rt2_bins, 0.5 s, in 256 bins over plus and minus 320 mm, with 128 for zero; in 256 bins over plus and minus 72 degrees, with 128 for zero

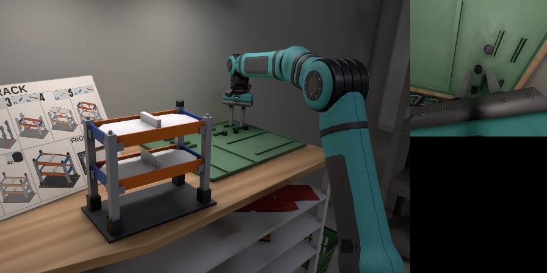R 595 -639 47, 0 1 -100, 100 9 0, 31. Camera 220 653 446, 34 -88 -33, -93 -38 4

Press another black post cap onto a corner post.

0 128 128 129 128 128 128 183
